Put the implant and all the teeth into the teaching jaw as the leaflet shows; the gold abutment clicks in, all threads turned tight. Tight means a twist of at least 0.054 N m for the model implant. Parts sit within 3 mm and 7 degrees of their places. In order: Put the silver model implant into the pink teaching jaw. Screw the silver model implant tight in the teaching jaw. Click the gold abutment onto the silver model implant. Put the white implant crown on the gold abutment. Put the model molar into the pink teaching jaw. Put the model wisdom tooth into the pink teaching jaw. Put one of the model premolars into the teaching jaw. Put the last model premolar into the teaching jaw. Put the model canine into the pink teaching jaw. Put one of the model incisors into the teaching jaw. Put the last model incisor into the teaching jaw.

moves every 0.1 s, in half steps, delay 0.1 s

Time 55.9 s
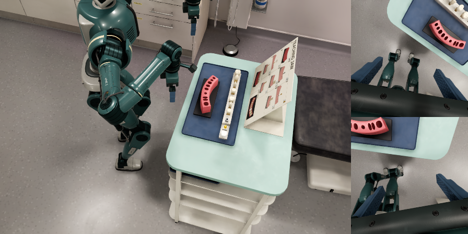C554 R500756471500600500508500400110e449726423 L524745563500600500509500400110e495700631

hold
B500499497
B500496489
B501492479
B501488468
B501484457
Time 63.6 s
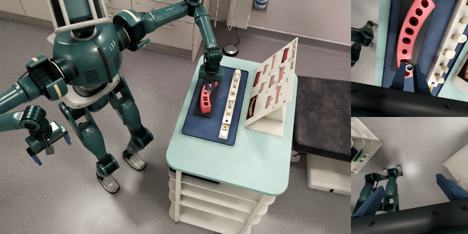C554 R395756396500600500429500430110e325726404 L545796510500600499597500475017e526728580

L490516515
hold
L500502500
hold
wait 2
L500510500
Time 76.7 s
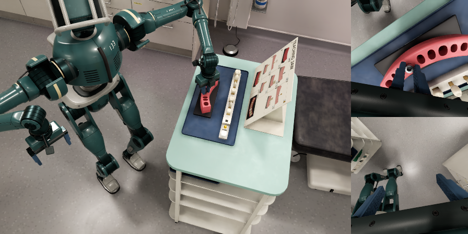C554 R395756396500600500429500430110e325726404 L543807513500600501591500542018e525731582

L498502499500612500500e498496499
L498502499500612500500
L497502497499612502500
L497502497499612502500
L497502497499612502500
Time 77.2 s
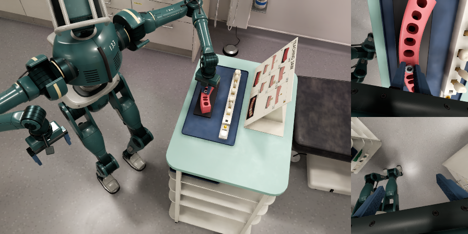C554 R395756396500600500429500430110e325726404 L544807513500600500588500453018e524731582

L496502499499612502500
Re502500501 L496502499499612502500e500494500
L496502499499612502500
L496502499499612502500
L496502499499612502500
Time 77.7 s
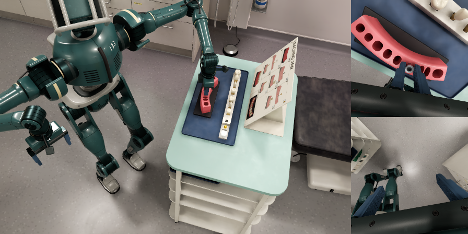C554 R395756396500600500429500430110e325726404 L544807513500600500506500400018e525731582

L496502499499612502500
L496502502499604502510
L496502502499566502507
hold
hold
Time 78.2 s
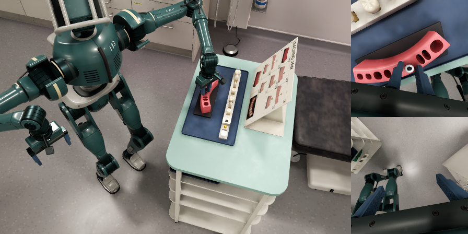C554 R395756396500600500429500430110e325726404 L543808513499600499422499438026e524731582

L501500498500492500500
L501500498500454500500
Re502500501 L500500500500414500500e501494498
L500500500500392500500
L500498500500390500500
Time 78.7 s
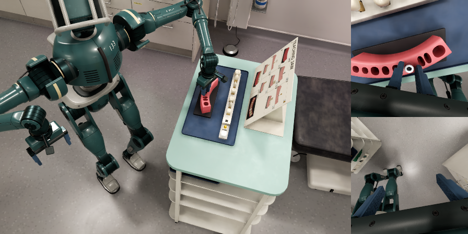C554 R395756396500600500429500430110e325726404 L543808513499600499441499419025e524731582

L499500502502390501500
L500500500502388501500
L501500498500388500500
L500500500500388500500e497496500
L500500500500388500500
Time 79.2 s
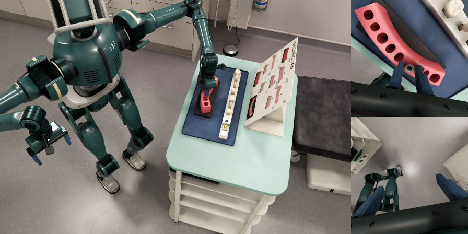C554 R395756396500600500429500430110e325726404 L543808513500600500528500404025e524731582

L500500500500390500500
L500500500500390500500
L500500500500388500500
L500500500502388501500
L500500500502388501500e500496497
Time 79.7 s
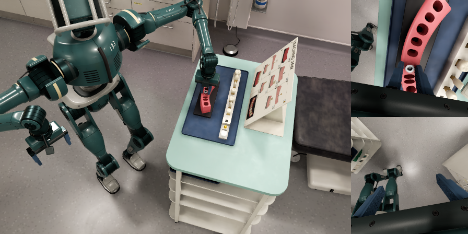C554 R395756396500600500429500430110e325726404 L543808513500600500599500483025e524731582

L500500500500390500500
L500500500500388500500
L499500502500388500500
L500500500502388501500
L500500500502388501500e500496497
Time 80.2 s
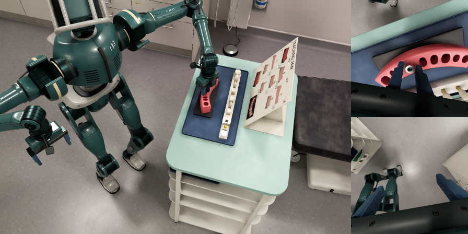C554 R395756396500600500429500430110e325726404 L543808513499600500565501576025e524731582

L500500500500390500500
L500500500500390500500
L500502500502396501500
L500500500502432501500
L500500500
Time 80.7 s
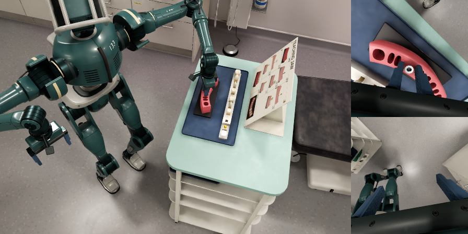C554 R395756396500600500429500430110e325726404 L543808513499600500472500596025e524731582

hold
L500500500500500500475
hold
hold
hold
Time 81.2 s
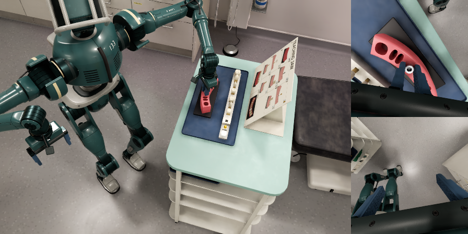C554 R395756396500600500429500430110e325726404 L543808513498600500461500592018e525732582

hold
hold
L500500500500546500500
Re502500501 L500500500498592499500e501494498
L500500500498610499500
L500500500498612499500
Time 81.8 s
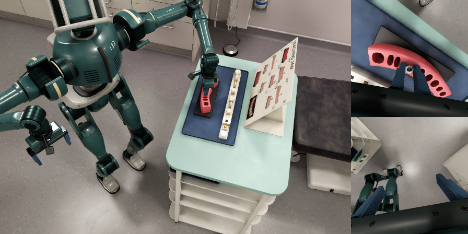C554 R395756396500600500429500430110e325726404 L543808513499600500502500600017e525731582

L500500500498612499500
L500500500498612499500
L500500500498612499500
L500500500500610500500
Re502500501 L498500499500610500500e501494498
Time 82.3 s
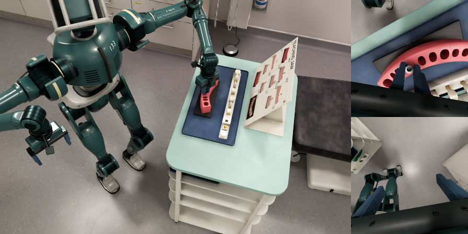C554 R395756396500600500429500430110e325726404 L543808513500600500586500551017e524731582

L498500499500612500500
L498500499499612502500
L498500499497612500500
L497500497497612500500
L497500497500612500500
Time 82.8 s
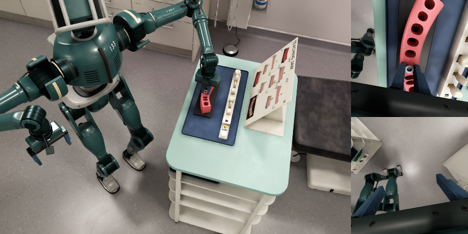C554 R395756396500600500429500430110e325726404 L544808513500600500589500454017e524731582

L497500497500612500500e500496497
L497500497499612502500
L496500499499612502500
L496500499499612502500
L496500499499612502500
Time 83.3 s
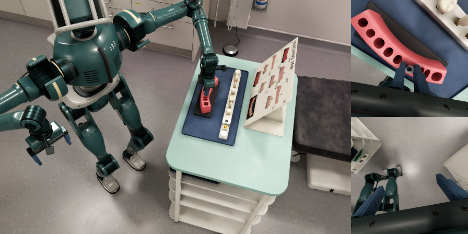C554 R395756396500600500429500430110e325726404 L544808513500600500516500401017e524731582

L496502499499612502500e497494500
L496502499499612502500
L496502502499606502510
L496500502499566502507
L500500500500526500500
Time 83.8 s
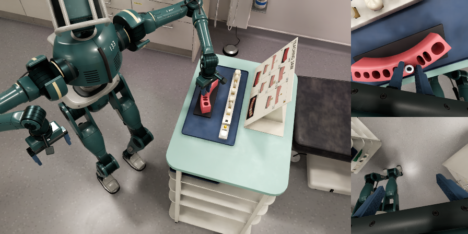C554 R395756396500600500429500430110e325726404 L543808513499600499426499433023e525731582

L500500500500504500500
L500500500500492500500
L500500500500454500500
L500500500500414500500
L500500500500392500500
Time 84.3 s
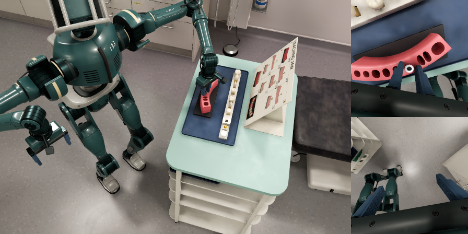C554 R395756396500600500429500430110e325726404 L543808513499600499433499426024e524731582

L500500500500388500500e500498497
L500500500500388500500
L501500498500388500500
L500500500502388501500
L500500500502390501500
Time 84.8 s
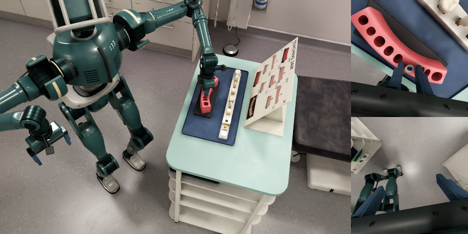C554 R395756396500600500429500430110e325725404 L543808513500600499528499404024e524731582

Re502500501 L500500500500388500500e501494498
L500500500500388500500
L500498500500388500500
L499502502500388500500
L500500500500388500500
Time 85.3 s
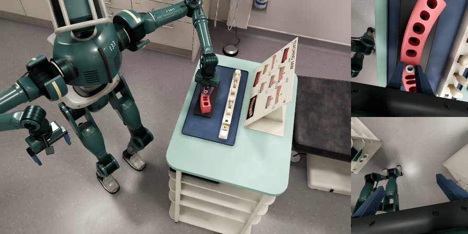C554 R395756396500600500429500430110e325725404 L543808513500600500597500474024e525731582

L500500500500390500500
L500500500502388501500e500496497
L500500500502388501500
L500500500500388500500
L499502502500390500500
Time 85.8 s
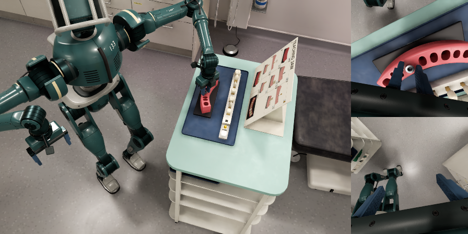C554 R395756396500600500429500430110e325725404 L543808513499600500573501569024e525731582

L500500500500388500500
L500500500502388501500e501498496
Re503506497 L500500500502388501500
L501500498500396500500e498496499
L500500500500434500500
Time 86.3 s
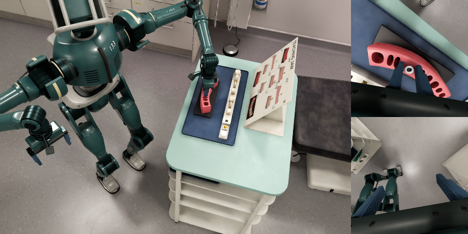C554 R395756396500600500429500430110e325726404 L543808513499600500490500599024e525731582

L500498500
L500500500502496501500
L500500500500500500475
hold
hold
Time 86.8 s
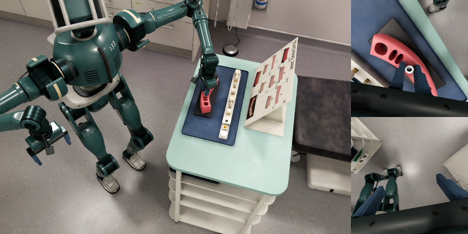C554 R395756396500600500429500430110e325726404 L543808513499600500461500592019e525731582

hold
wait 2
L500500500500546500500
L500500500500590500500
L500500500500610500500
L500500500498610499500
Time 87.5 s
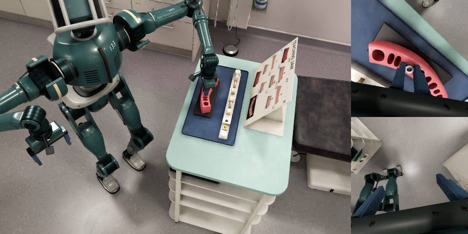C554 R395756396500600500429500430110e325726404 L543808513499600500492500600017e525731582

L500500500498612499500
L500500500498612499500e498496499
L500500500500612500500
L498500499500612500500
L498500499497612500500
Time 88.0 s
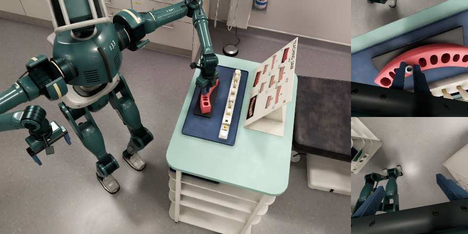C554 R395755396500600500429500430110e325726404 L543808513499600501580500559017e525731582

L498500499497612500500
L498500499500612500500
Re502500501 L498500499500612500500e501494498
L498500499499612502500
L497500497499612502500
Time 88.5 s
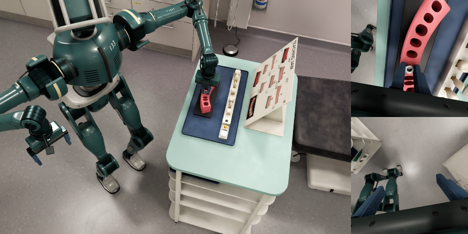C554 R395756396500600500429500430110e325726404 L544808513500600500593500463017e525731582

L497500497497612500500
L497500497497612500500
L496500499499612502500
L496500499500612500500e498496499
L496500499499610502500
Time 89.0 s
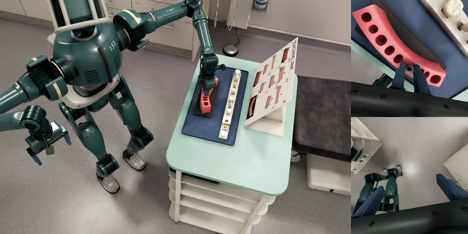C554 R395756396500600500429500430110e325726404 L544809513500600500516500401017e525731582

L496500499499612502500
L497500500499612502500
L500500500498606499500
L498500499498568499500
L498500499500528500500
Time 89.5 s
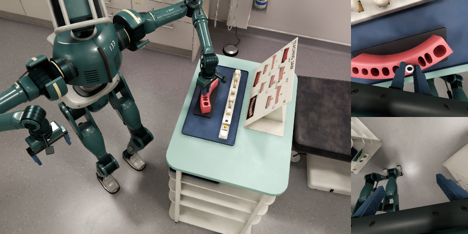C554 R395756396500600500429500430110e325726404 L543809513499600499427499432018e524731582

hold
hold
L498500499500502500510
L498500499500502500508
hold
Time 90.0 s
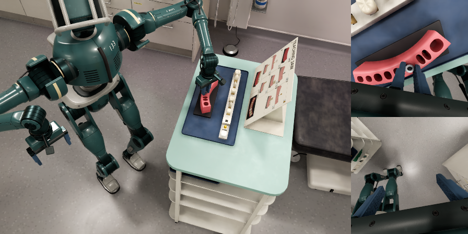C554 R395756396500600500429500430110e325726404 L543809513499600499419499441020e524731582

hold
L501496498499498502506
L504480495500494500500
L509464487500484500500e502488494
L517470467500454500500e516480469
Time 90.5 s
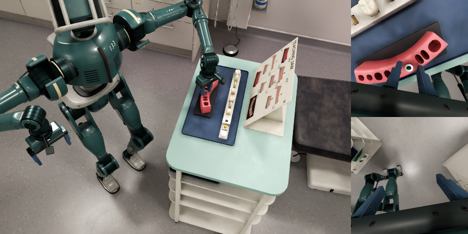C554 R395756396500600500429500430110e325726404 L543807512499600499420499440032e524731582

L527488450500422500500e527476447
L532500438500406500500
L534502435500402500500
L534504435500402500500
L533504436500402500500
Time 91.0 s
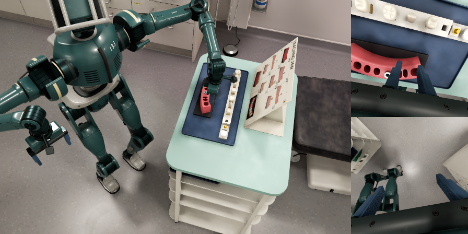C554 R395756396500600500429500430110e325726404 L550803500500600499474499404032e531726569

L534504435500402500500
L534502435500402500500e514490425
L533502433500402500500
L533504436501404498500
L531512442501404498500
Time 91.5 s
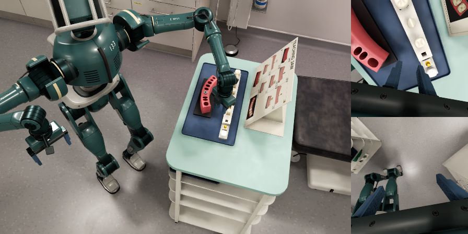C554 R395756396500600500429500430110e325726404 L560804480500600500566500425032e535725549

L527518450498408499500
L521532460498434499500
L515546470500466500500
L507550482500486500500
L504544493
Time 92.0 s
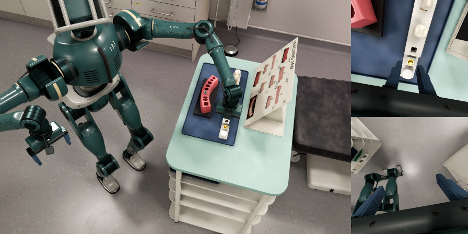C554 R395756396500600500429500430110e325726404 L566812469500600501597500474032e535729533

L501526498
L502510501
hold
hold
hold
hold
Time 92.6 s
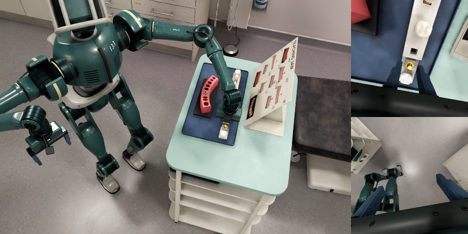C554 R395756396500600500429500430110e325726404 L567817469500600500597500475032e535733530

L500506500500500500494
L500510500500500500468
L498508499
hold
hold
hold
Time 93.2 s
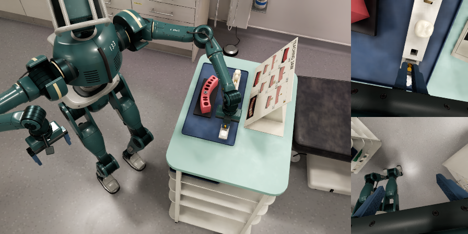C554 R395756396500600500429500430110e325726404 L566818469500600500597500475011e535734530

hold
L500474500
L500446503e501468514
L494426513e501454530
L485424530e501456548
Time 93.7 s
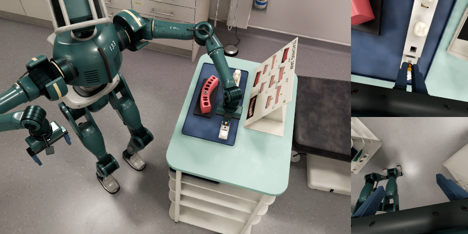C554 R395756396500600500429500430110e325726404 L566811469500600500597500475010e535730531

L472438555500500500500e500462574
L462458575
L456478586
L453492589
L452500591
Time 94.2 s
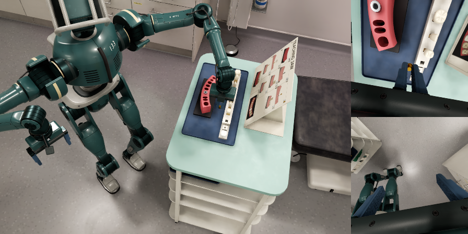C554 R395756396500600500429500430110e325726404 L557799486501600499597499475010e534722552

L452502591
L455500590
L459502583
L468512562
L479520540
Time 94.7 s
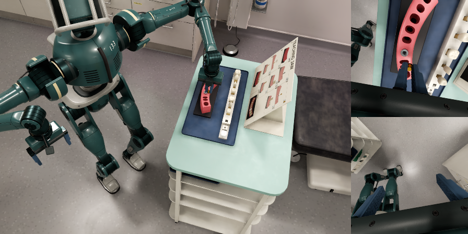C554 R395756396500600500429500430110e325726404 L545799509500600499597500475010e527727578

L490516518
hold
L500502500
hold
L502500501
hold
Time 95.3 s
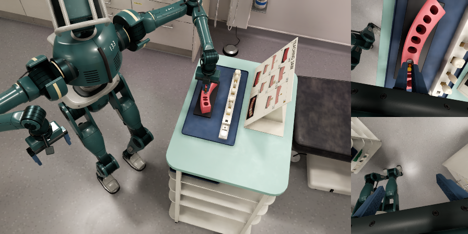C554 R395756396500600500429500430110e325726404 L543802513500600500597500475010e524729583

L502504501
L502512501
L502518501
L502518501
L499520502
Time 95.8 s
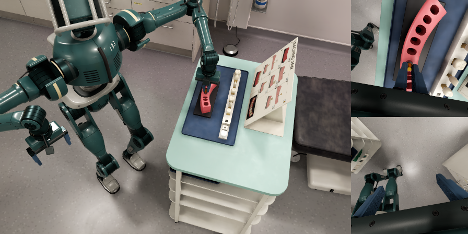C554 R395756396500600500429500430110e325726404 L544804513500600500597500475010e524730583

L502526501
L502522501
hold
hold
hold
L502506501
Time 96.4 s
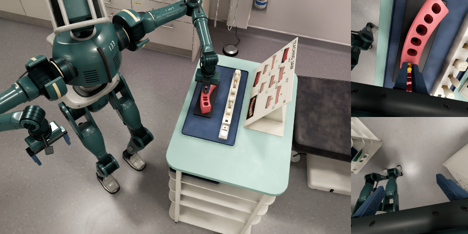C554 R395756396500600500429500430110e325726404 L543806513500600500597500475010e524730582

L502496501
L502494501
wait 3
L502494501500500500512
hold
hold
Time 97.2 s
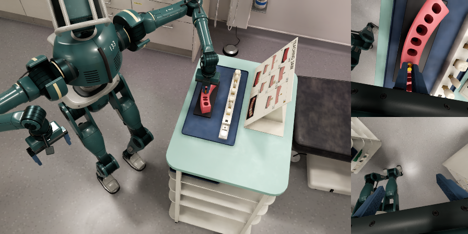C554 R395756396500600500429500430110e325726404 L543806513500600499597500475010e524730583

hold
hold
hold
L500496497500502500534
L505480488
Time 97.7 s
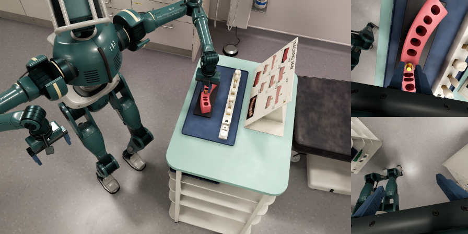C554 R395756396500600500429500430110e325726404 L544805513500600500597500475026e524730583

L509466474
L521476447
L530496421
L536508408
L536510405
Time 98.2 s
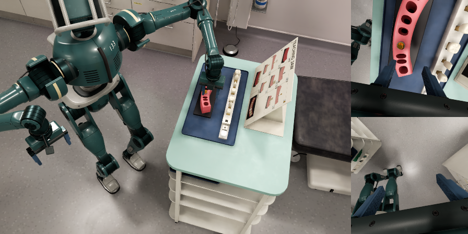C554 R395756396500600500429500430110e325726404 L548801503500600500597500474056e529727573

L535510406
L535508406
L538508406
L536510408
L533520415
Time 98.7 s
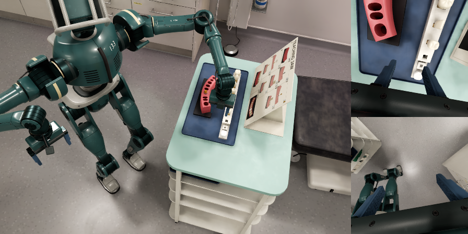C554 R395756396500600500429500430110e325726404 L559803475500600500597500474056e535726546

L529530425
L521544447
L513554469
L506556490
L503546497
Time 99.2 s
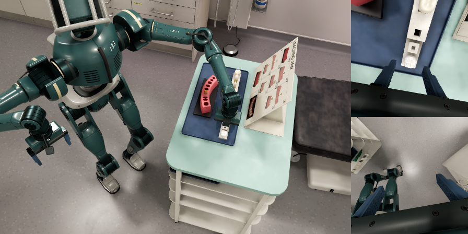C554 R395756396500600500429500430110e325726404 L564813460500600500597500474056e534733525

L502528501
hold
L500500503500498500500
hold
L500500500
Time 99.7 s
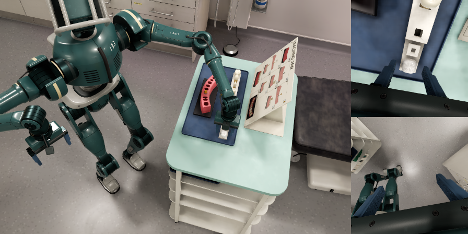C554 R395756396500600500429500430110e325726404 L564818461500600500597500475056e533737523

L500502500500500500488
L498510499
L497518497502502501460
L498514499502502501460
L500506500500500500464
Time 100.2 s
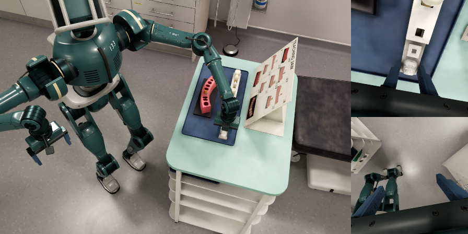C554 R395756396500600500429500430110e325726404 L564821460500600500597500474031e533738523

hold
hold
hold
L500474500
L500446500
Re500502500 L499422504e506452521
